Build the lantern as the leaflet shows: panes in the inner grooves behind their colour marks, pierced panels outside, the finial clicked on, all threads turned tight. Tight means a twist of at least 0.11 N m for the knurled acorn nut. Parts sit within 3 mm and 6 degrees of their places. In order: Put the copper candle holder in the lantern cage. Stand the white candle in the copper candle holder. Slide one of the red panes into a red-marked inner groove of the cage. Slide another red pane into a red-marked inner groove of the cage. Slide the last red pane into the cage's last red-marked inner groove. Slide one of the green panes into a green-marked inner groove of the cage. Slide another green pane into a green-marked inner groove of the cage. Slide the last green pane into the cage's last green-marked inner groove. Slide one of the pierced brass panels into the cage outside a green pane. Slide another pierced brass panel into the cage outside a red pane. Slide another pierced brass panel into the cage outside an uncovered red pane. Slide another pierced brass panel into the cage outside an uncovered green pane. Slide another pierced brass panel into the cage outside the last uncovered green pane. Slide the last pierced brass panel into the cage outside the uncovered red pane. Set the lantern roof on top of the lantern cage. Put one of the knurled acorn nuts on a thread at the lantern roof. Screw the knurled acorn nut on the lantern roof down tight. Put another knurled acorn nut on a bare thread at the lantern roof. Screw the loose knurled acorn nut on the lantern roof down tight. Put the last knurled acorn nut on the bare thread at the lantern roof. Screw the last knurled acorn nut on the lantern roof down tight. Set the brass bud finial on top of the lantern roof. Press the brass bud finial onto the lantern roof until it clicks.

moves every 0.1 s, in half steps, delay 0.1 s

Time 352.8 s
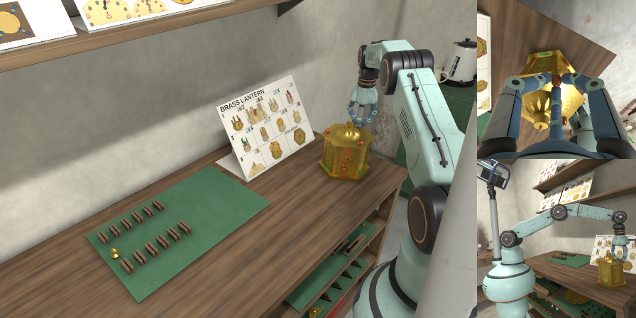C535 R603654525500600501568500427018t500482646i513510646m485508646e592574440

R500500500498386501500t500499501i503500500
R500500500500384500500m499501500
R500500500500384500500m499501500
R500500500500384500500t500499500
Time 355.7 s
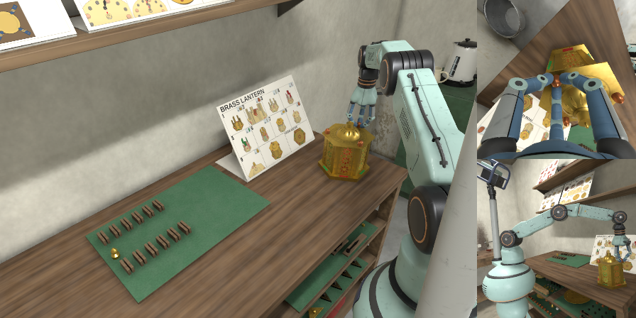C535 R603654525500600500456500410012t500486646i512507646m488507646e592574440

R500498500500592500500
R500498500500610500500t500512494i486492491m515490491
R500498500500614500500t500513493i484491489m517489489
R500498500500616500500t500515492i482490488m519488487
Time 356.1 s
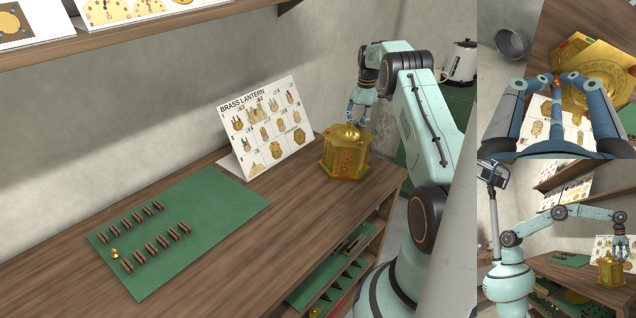C535 R603654525500600500415500448012t500486646i512507646m488507646e592575440

R500498500500616500500t500516491i481489487m520488486
R500498500502614499500
R500498500502614499500
R500498500500614500500
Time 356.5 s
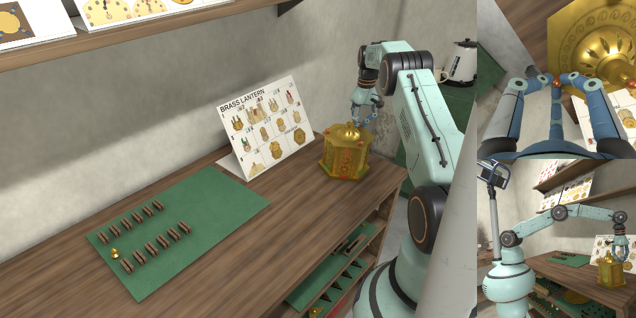C535 R603655525500600500405500532011t500486646i512507646m488507646e592574440

R500498500500614500500
R500498500500614500500
R500498500500616500500
R500498500502614499500
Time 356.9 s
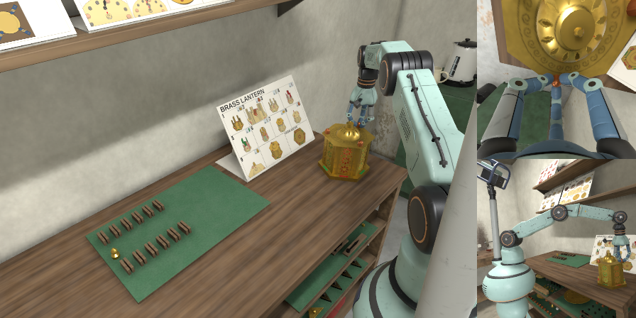C535 R603654525500600500463501593011t500486646i512507646m488507646e592575440

R500498500502614499500
R500498500503614501500
R500498500503614501500
R500498500500616500500
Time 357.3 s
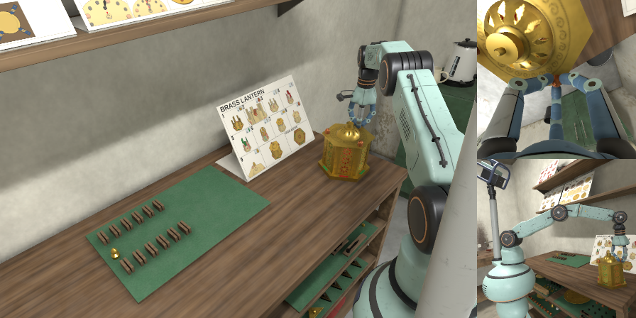C535 R603655525500600500547500588011t500486646i512507646m488507646e592575440

R500498500500614500500
R500498500500614500500
R500498500502614499500
R500498500502614499500
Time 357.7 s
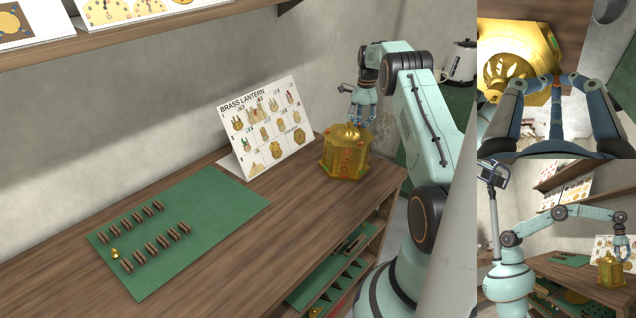C535 R603655525500600500598500521011t500486646i512507646m488507646e592575440

R500498500502614499500
R500498500500614500500
R500498500500614500500
R500498500502616499500
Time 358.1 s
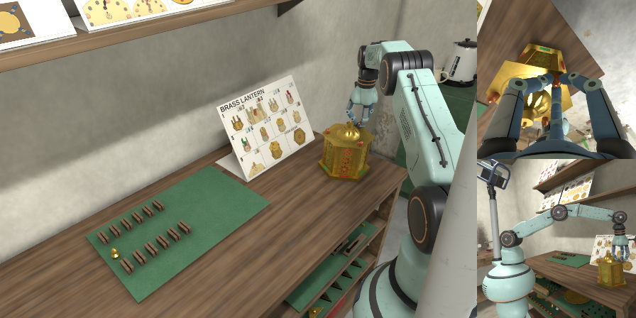C535 R603655525500600500579500439011t500486646i512507646m488507646e592575440

R500498500502606499500t500512494i486491491m515490491
R500498500500566500500t500504498i495497497m505496497
R500498500500514500500t500499500i501500500m499500500
R499498498500456500500t500497500i503501500m497502500
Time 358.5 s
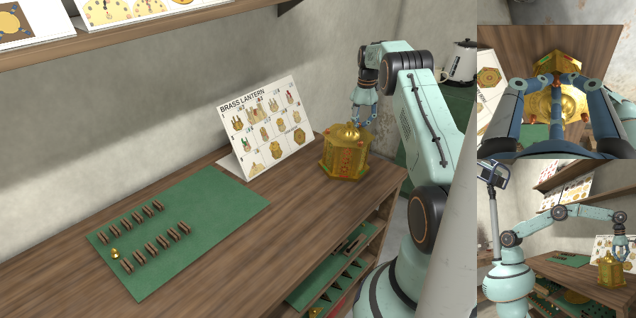C535 R603655525500600500520500402012t500486646i512508646m487507646e592575440

R499498498500408500500t500497500i502501500
R500500500498390501500
R500502500498388501500
R500502500500386500500t500499500i502501500m499501500
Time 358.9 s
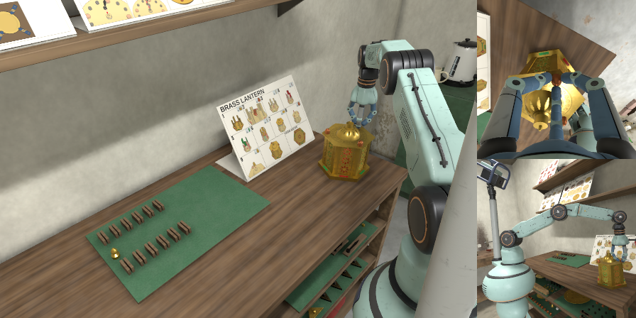C535 R603654525500600500568500427018t500483646i514509646m484509646e592574440

R500500500500384500500t500498500m499501500
R500500500500386500500m499501500
R500500500500386500500t500499501i501500501
R500500500500384500500t500499501i501500501
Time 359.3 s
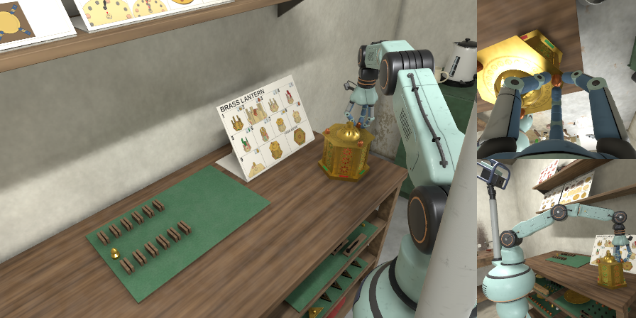C535 R603654525500600500600500505022t500481646i516510646m484510646e592574440

R500500500498386501500
R500500500498386501500
R500500500500386500500
R500500500500386500500
